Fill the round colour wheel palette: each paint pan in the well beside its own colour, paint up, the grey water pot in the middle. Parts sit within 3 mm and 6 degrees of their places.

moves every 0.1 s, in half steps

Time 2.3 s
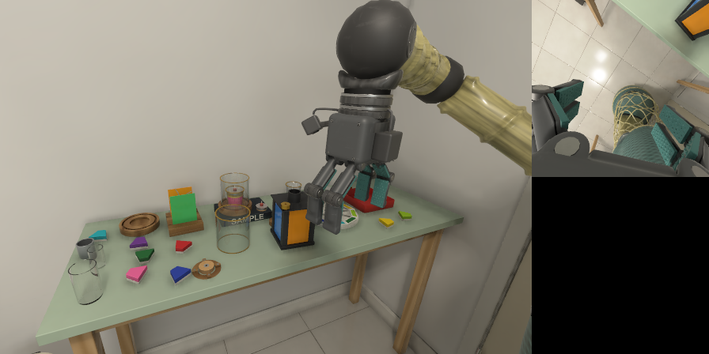C520 R530545334499600500577501564112e609496424

hold
R500496500
R500488500e500488500
R500476500e500476500
R500466498e500466500
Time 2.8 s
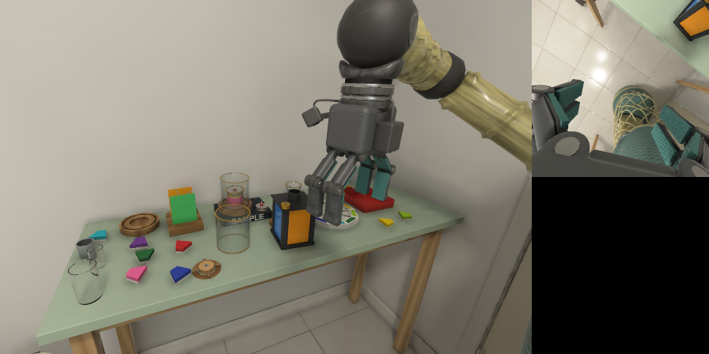C520 R530541334499600500577501564112e610493424

R500458498e500460500
R500450500e500454498
R500452500e502456498
R500458500e500460500
R500460500e500460500
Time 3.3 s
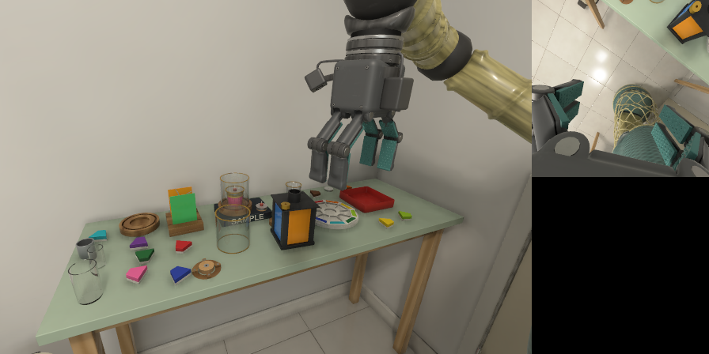C520 R530528334499600500577501564112e610481424

R500460500e500460500
R502462498e500462500
R500460498e500462500
R500462500e500462500
R500464500e500462500
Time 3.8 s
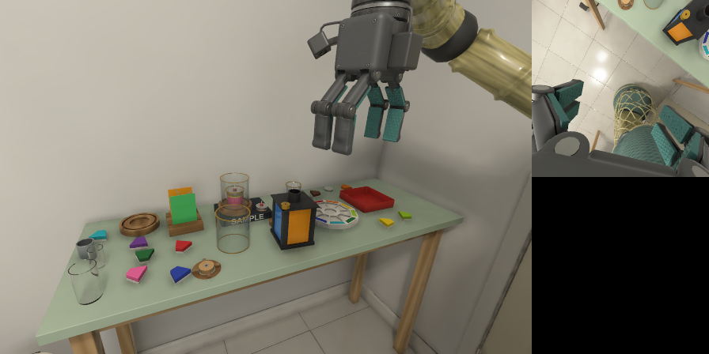C520 R530517334499600500577500564112e610470424

R500464500e500462500
R500464500e500462500
R500462500e500462500
R500462500e500462500
R500462500e500462500
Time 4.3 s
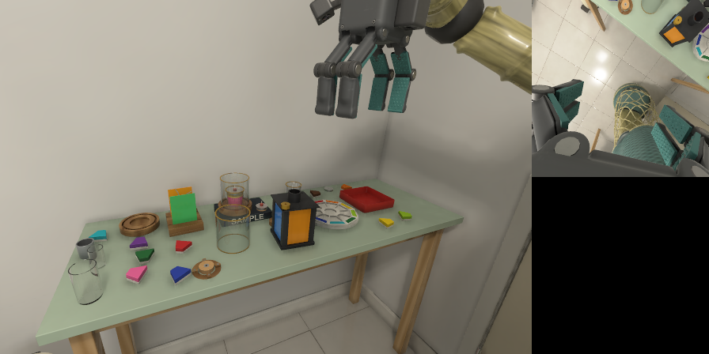C520 R530507334499600500577500564112e610460424

R500462498e500462500
R500462498e500462500
R500462500e500462500
R500468500e500464502
R500478500e497472504
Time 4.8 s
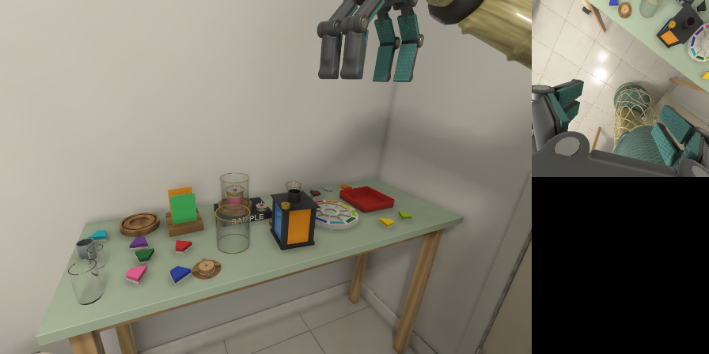C520 R530497334499600500577501564112e610449424

Re498486502
R500498500
hold
hold
hold
hold
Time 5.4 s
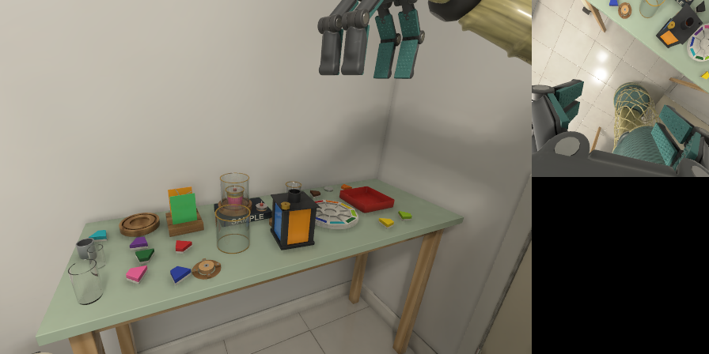C520 R530497334499600500577500564112e609448424

R500500500
R496504499502500502500
R492512501503500507500
R488518500505502509500
R484524501504502511500
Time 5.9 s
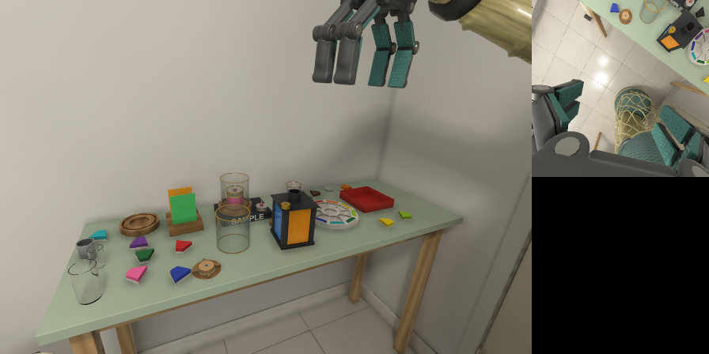C520 R528500334494600502577503563112e609447424

R479532502505500515500
R475536502507500519500
R473538501508500522500
R472542499508498524500
R470546497507496528500
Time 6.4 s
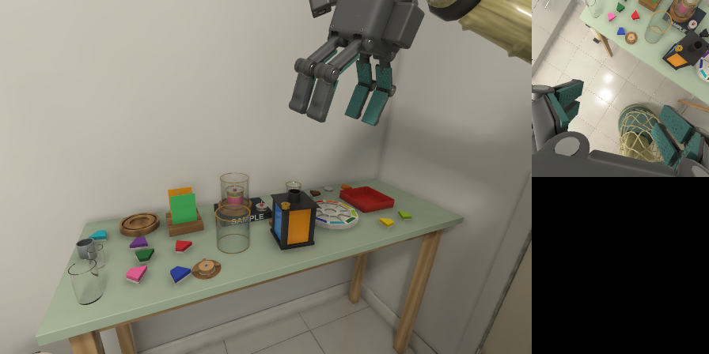C520 R521511334475596509575513565112e609447423

R470546495507492530500
R473546491507488530500
R476548488507486532500e500496498
R479548480505482531500e502494498
R486548473503478531500e500498498
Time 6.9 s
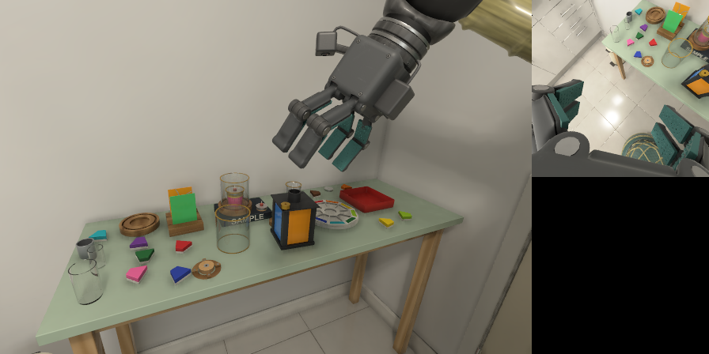C520 R514524330448585509559529575112e608447423

R493548468501474529500e500500500
R502548464499468526500e502496500
R513552462500464524500e504494499
R523556463500460520500e507490495
R527562474503454517500e510480492
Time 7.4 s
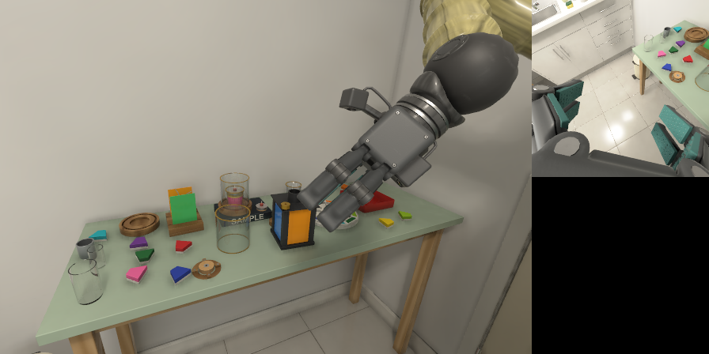C520 R516539321430571489524538589112e609446422

R529566497510452512500e517468487
R528568523517452505500e523458482
R526566551522454502500e529448475
R523558575525458498500e534440469
R529550590525462494500e536440466
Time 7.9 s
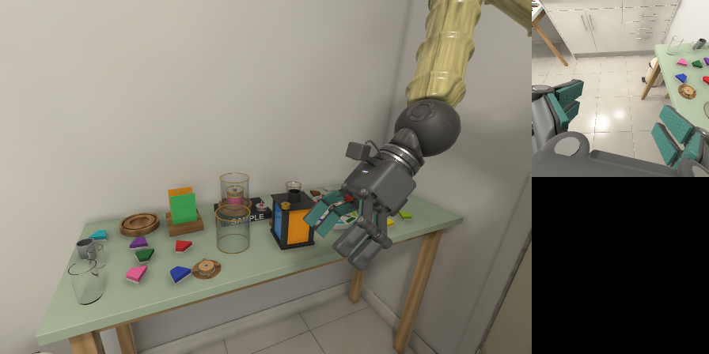C520 R523557333436572473481520596112e615435417

R536542598526464492500e537438462
R541536603526466490500
R547530604525470486500
R553522603523472486500
R556514599521474485500
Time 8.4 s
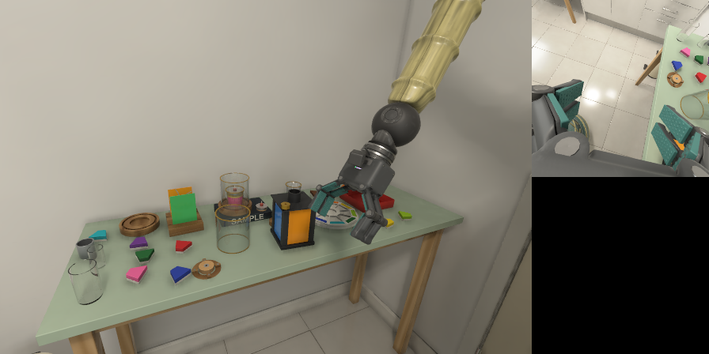C520 R536565361453584472453503588112e625421410

R558508595517478483500
R558502587515482482500
R555498579515484484500
R553496570513486486500
R547496559510488488500
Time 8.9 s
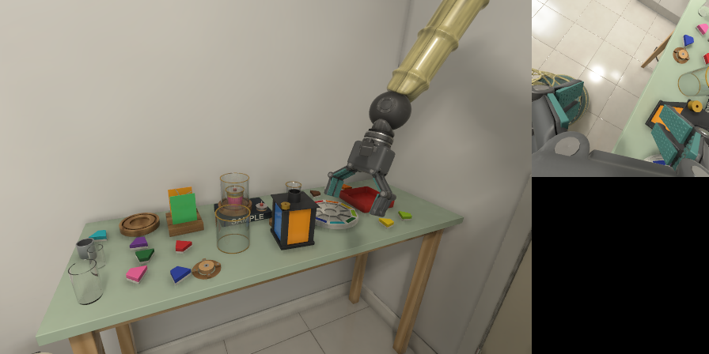C520 R552566384469592476439500579112e634412402

R538496547508492489500
R528494535508494491500
R520494524505496493500
R512496512503498494500
hold
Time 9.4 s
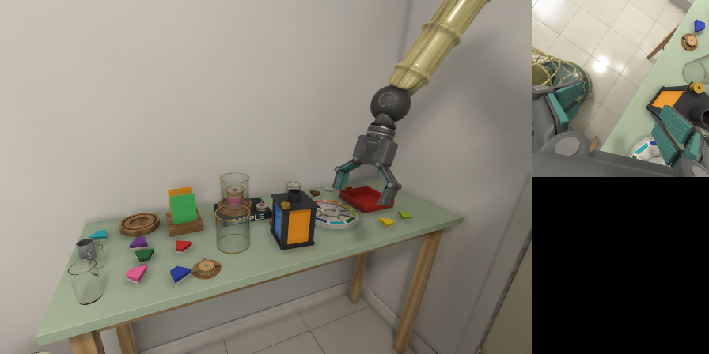C520 R559564392476595479435500576112e637408398

hold
R498500500
hold
R500500502500500500460
R504500513500502500460
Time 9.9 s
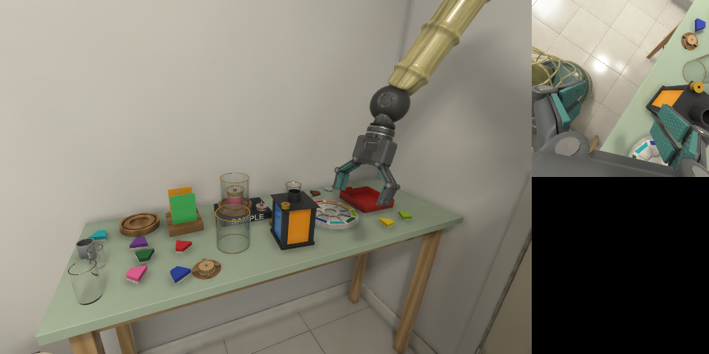C520 R558564392476595480435500576109e636408398

R509500532502506500460
R516500558502514498467
R525500579503522496500
R529500601503530494500
R535502616503538494500
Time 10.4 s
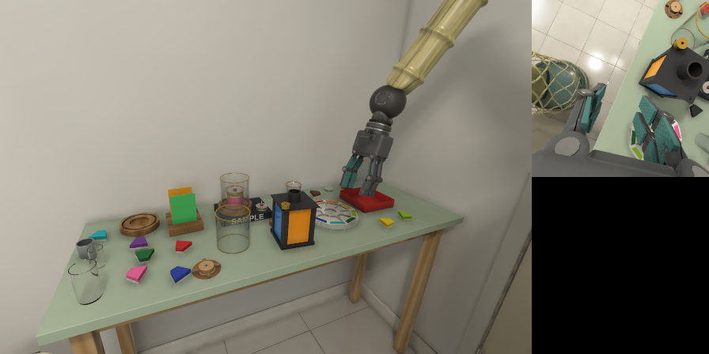C520 R564564410475596485449500586057e640408401

R537504624505544493500
R539504627506546491500e480504486
R537506624504550489500e468508484
R537508622504552489500e459514489
R537510624502552488500e452522494
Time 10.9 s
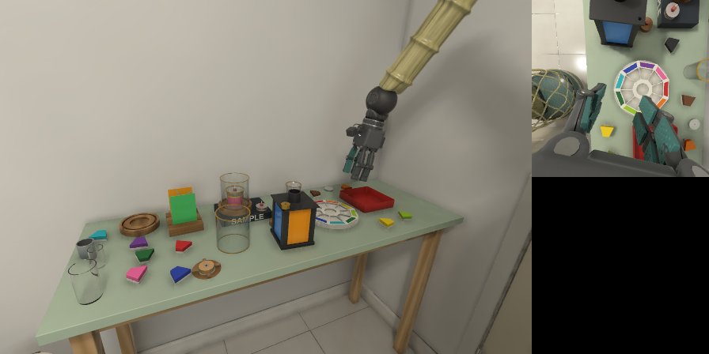C520 R575566448481598498496501600057e636410401

R537510626502554490500e447530499
R537514624500554490500
R537516622500554488500
R537520622500554488500
R536524622498552489500
